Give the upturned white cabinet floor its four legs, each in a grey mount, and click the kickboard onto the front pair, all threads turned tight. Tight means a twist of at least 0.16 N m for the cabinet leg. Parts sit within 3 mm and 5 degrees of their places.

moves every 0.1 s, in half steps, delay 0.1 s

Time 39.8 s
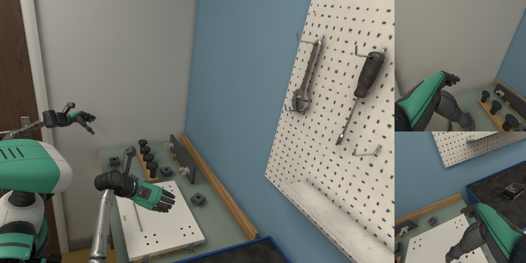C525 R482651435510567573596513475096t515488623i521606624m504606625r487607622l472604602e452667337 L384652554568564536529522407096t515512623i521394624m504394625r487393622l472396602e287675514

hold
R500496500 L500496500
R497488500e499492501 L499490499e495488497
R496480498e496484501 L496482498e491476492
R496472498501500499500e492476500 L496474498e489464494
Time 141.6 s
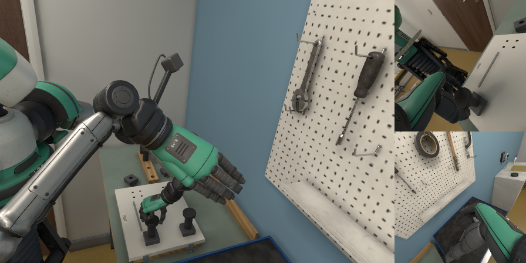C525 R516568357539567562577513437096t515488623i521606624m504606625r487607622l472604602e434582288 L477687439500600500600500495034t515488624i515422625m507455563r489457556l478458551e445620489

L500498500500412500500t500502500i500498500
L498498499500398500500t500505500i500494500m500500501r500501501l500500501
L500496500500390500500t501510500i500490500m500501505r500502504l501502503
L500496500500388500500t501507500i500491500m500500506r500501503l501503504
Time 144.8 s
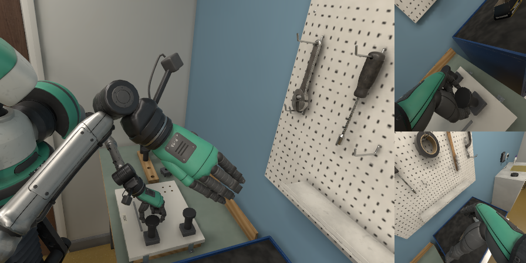C525 R516568357540567562577513437096t515488623i521606624m504606625r487607622l472604602e434582288 L478686439500600501400500496031t515485624i514423625m507456569r490460562l479460556e409631508

L502496494497606500500e507412539
L502496494497592498500m500500497r500499497l500500498e517428524
L502496497497578498500e525448510
L501496498497574500500m500500497r500499498l500499498
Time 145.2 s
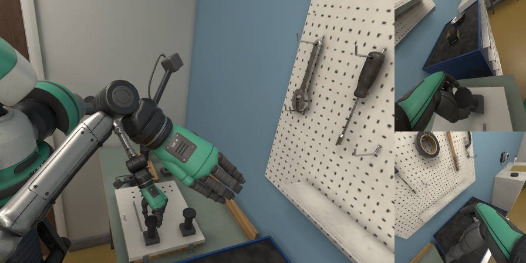C525 R516568357540567562577513437096t515488623i521606624m504606625r487607622l472604602e434582288 L478686438500600501423499564031t515485624i515423625m507456566r490460559l479460553e410613517

L501496498497572500500
L500498497497572498500
L500498497497578498500m500499499r500499499l500499499
L498498496498592499500
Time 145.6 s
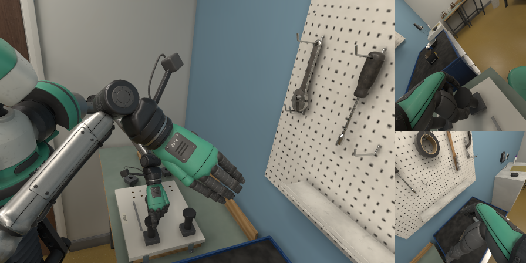C525 R516568357540567562577513437096t515488623i521606624m504606625r487607622l472604602e434582288 L477687438500600501467499595031t515485624i515423625m507456564r490459557l478459552e415610516

L498498496497596500500
L498498496497580500500r500499499
L498500496497560500500
L496500499499550502500e535510475
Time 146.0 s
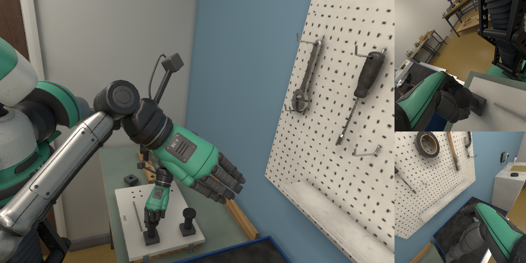C525 R516568357539567562577513437096t515488623i521606624m504606625r487607622l472604602e434582288 L477687438501600501529499596031t515486624i515423625m507455563r490458556l478459551e423617510

L496500499499548502500
L496500499500548500500
L494500498500544500500
L496500499500532503500t497478496r499499500
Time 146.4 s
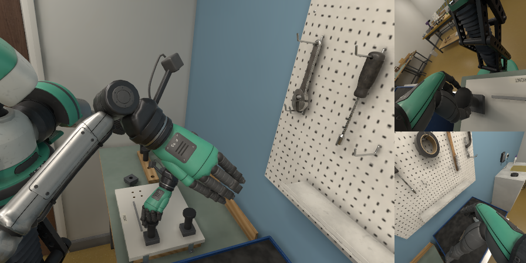C525 R516568357539567562577513437096t515488623i521606624m504606625r487607622l472604602e434582288 L477687439501600500560499580032t518486624i515424625m507455563r490458556l478459551e430619505

L496500499500522503500
L496500499499518502500
L498498499500498500500
Lt494478496
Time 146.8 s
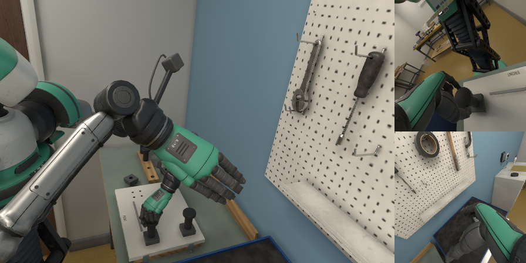C525 R516568357539567562577513437096t515488623i521606624m504606625r487607622l472604602e434582288 L477687439501600500570499571032t518486624i514423625m507455563r490457556l478459551e433620502

hold
hold
hold
L502500501t497482497i503518497
L502498504t498492499i501507499
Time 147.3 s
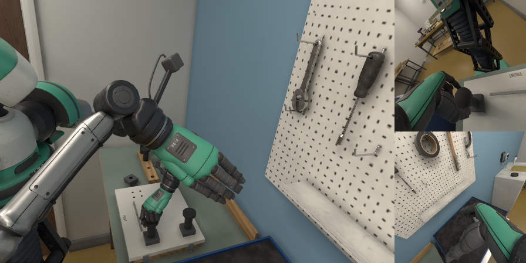C525 R516568357539567562577513437096t515488623i521606624m504606625r487607622l472604602e434582288 L477687439501600501567499574031t516486624i515423625m507455563r490457556l478459551e432620503

L500498503t500501500i500499500
Lt500501500
Lt500502500i500499500
L500494500t499502500i500498500
L500472500t499504500i500495500m500500501
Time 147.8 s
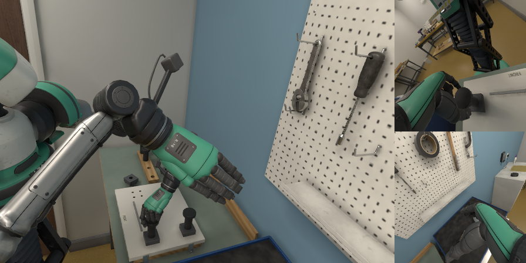C525 R516568357539567562577513437096t515488623i521606624m504606625r487607622l472604602e434582288 L477687439501600500568499574035t517488624i514421625m507455563r490457556l478459551e432620503

L500450500t499509500i500490500m500501505r500500503l501501504
L499448502t499512500i500487500m500500506r500502506l500501503
L499458502t499508500m500500506r500501504l501502506
L500476500i501495500m500500506r500502505
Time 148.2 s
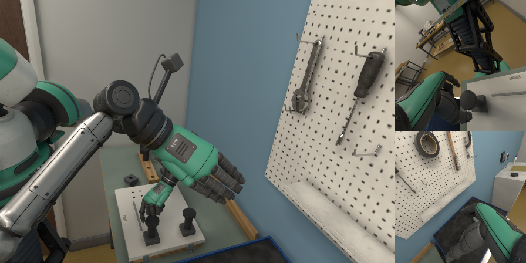C525 R516568357539567562577513437096t515488623i521606624m504606625r487607622l472604602e434582288 L477679439501600500568499574049t516497624i514410626m507456567r490458559l478460554e432617504

Lm500501505r500501504l501501504
Lr500501503
Lr500500502
hold
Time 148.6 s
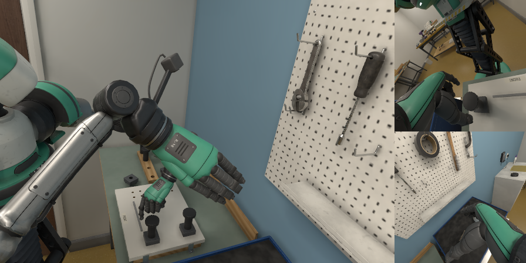C525 R516568357539567562577513437096t515488623i521606624m504606625r487607622l472604602e434582288 L477676439501600500568499574054t515501624i515406626m507457574r490460565l479461559e432617505

B499505503
B498513507
B497522512
B496529516
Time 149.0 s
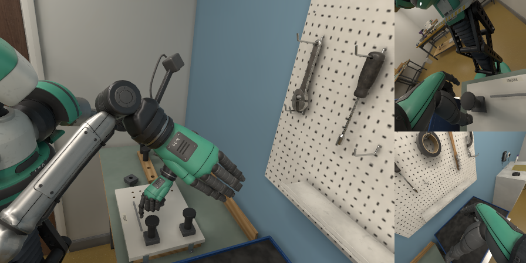C525 R516568360539567563578514438096t515488623i521606624m504606625r487607622l472604602e435582291 L476676443501600501567499575054t515501624i515406626m507457574r490459566l479461559e431617507

B495537520
B494543523
B493546525
B492548527
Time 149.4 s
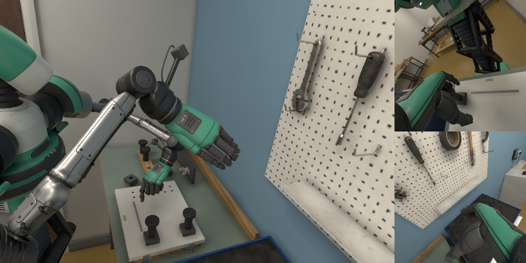C525 R517568388534567565581513444096t515488623i521606624m504606625r487607622l472604602e440582309 L472676467501600500562499579054t515501624i515406626m507457574r490459566l479461559e423617525

B492549527
B493547526
B493544525
B494540523
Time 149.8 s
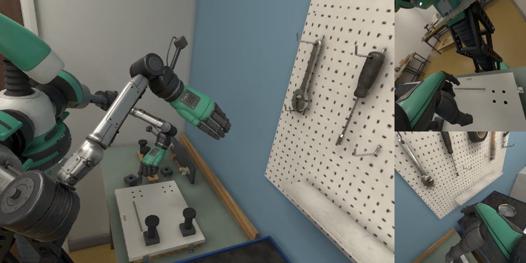C525 R515568420529567568586513450096t515488623i521606624m504606625r487607622l472604602e444582335 L464676495501600500555499583054t515501624i515406626m507457574r490459566l479461559e411617549

B495535519
B496527515
B497519510
B499510506
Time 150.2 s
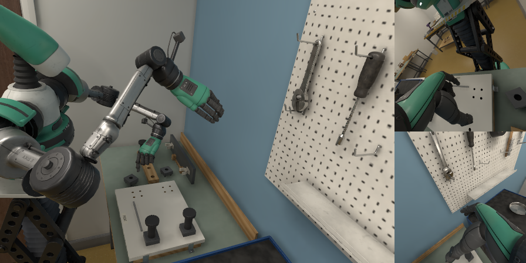C525 R512568442525568569588513455096t515488623i521606624m504606625r487607622l472604602e446582355 L457676514501600500551500586054t515501624i515406626m507457574r490459566l479461559e400617566

hold
hold
hold
hold
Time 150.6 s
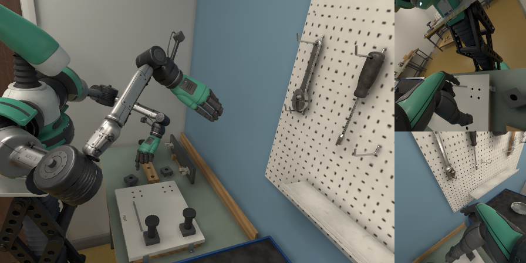C525 R512568442525567570589513455096t515488623i521606624m504606625r487607622l472604602e447582358 L456676515501600500550499587054t515501624i515406626m507457574r490459566l479461559e398617569

hold
hold
hold
hold
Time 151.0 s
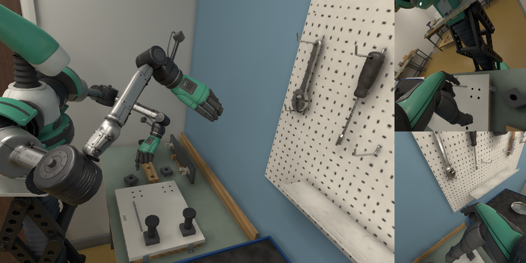C525 R512568443525567569589513456096t515488623i521606624m504606625r487607622l472604602e447582358 L456676515501600500550499587054t515501624i515406626m507457574r490459566l479461559e398617569

hold
hold
L499500499
L500502494500498500500
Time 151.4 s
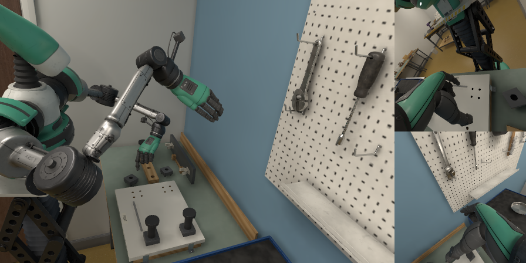C525 R512568443525567570589513455096t515488623i521606624m504606625r487607622l472604602e447582358 L456676515501600501550499587054t515501624i515406626m507457574r490459566l479461559e398617569

L502504482497496500500
L503506468494492500500e499522490
L505508452492488500500e498532486
L506510441490482501500e497538481
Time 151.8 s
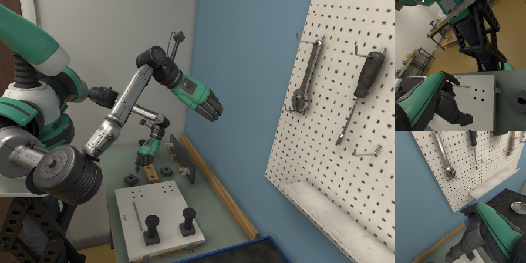C525 R512568443525567570589513455096t515488623i521606624m504606625r487607622l472604602e447582358 L457677510501600498546502589054t515501624i515406626m507457574r490459566l479461559e398619568

L508508431486478502500e495544477
L507506424483472502500e489552473
L507504418480468505500e482558468
L508500417474462507500e476564462
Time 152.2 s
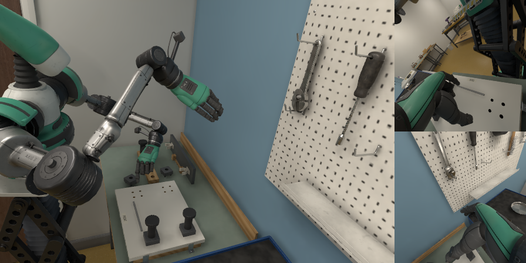C525 R512568443525567570589513455096t515488623i521606624m504606625r487607622l472604602e447582358 L459679493500599487529512595054t515501624i515406626m507457574r490459566l479461559e397629563

L510494418470456511500e464566457
L512492427468448515500e454568452
L517488441466444520500e445566448
L519490458462438524500e434564441
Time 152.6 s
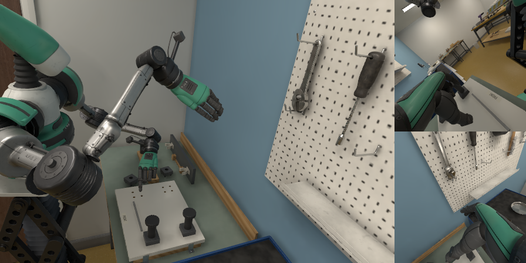C525 R512568443525567570589513456096t515488623i521606624m504606625r487607622l472604602e447582358 L461677476499594465492535593054t515501624i515406626m507457574r490459566l479461559e391643553

L522492480460434528500e422558438
L522498507460430531500e414550435
L521510532461426535500e406540432
L514522557461424538500e402528430
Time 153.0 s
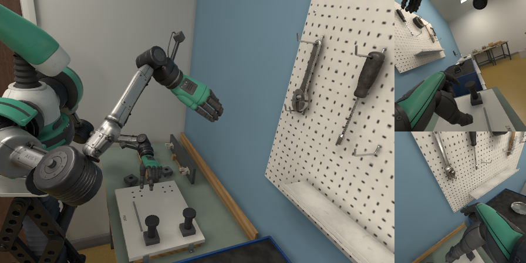C525 R512568443525567570589513456096t515488623i521606624m504606625r487607622l472604602e447582358 L466676472505580440441551563054t515501624i515406626m507457574r490459566l479461559e375655540

L503536581463424536500e399516430
L486550601466424537500e399504430
L469558615471424537500e400494431
L450564621476426536500e407482436
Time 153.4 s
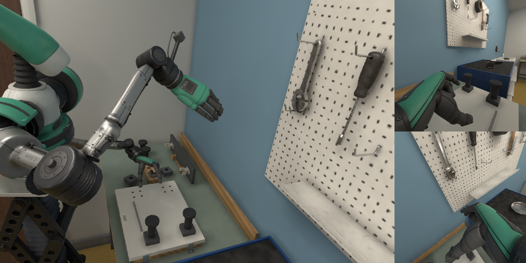C525 R512568443525567570589513456096t515488623i521606624m504606625r487607622l472604602e447582358 L466683491524565428408539505054t515501624i515406626m507457574r490459566l479461559e353659525

L434566621480430532500e415474439
L422562619484436528500e424470442
L411556613489442526500
L409548602492448524500
